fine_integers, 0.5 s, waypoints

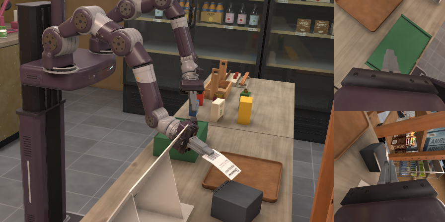R 670 -357 971, 89 -37 -26, 25 -8 96, 0. L 530 49 970, 28 -55 -79, -89 -46 0, 0. Base. Camera 847 -1540 1510, -25 91 -32, 96 28 6
66957,-35704,97085,15829,10798,7979,28,52968,4897,97010,22957,-14017,7849,0,0,0,0

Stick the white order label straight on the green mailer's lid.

56882,-18067,98866,15029,12080,9011,0,52888,4921,97010,22934,-14052,7926,0,4,15,-2
